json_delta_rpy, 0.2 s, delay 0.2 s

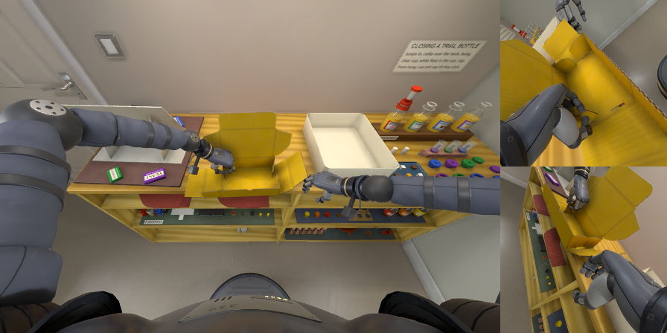R 437 -232 896, 10 10 -99, 70 70 14, 37, tips 15 20 124, 21 73 125, 4 73 125, -13 74 122, -28 76 109. L 556 102 870, 10 3 -99, -7 100 2, 0, tips 19 -33 108, 20 -47 106, 7 -46 61, -10 -43 56, -22 -41 50. Base. Head 0 52. Camera 121 -1 1461, 62 0 -78, 0 -100 0

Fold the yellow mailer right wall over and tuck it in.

{"right": {"position": {"x": 3.1, "y": 3.0, "z": 6.3}, "rotation": {"roll": -0.8, "pitch": 0.2, "yaw": 3.3}}}
